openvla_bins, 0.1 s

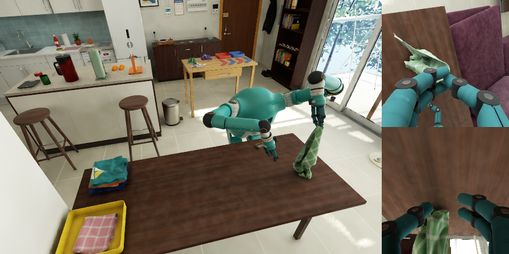R 482 175 1150, 41 75 51, -16 -49 86, 34, tips 0 -26 145, 12 25 147, -12 25 146. L 669 -20 1013, 14 99 9, -16 12 -98, 0, tips 0 6 146, 12 -3 147, -12 -3 147. Base. Camera 959, -5 -82 -58

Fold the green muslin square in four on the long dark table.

132 130 128 132 134 116 69 128 128 128 128 128 128 128 128 128 128 128 128 131 139 129 0 128 128 128 128 128 128 128 128 128 128 128 128
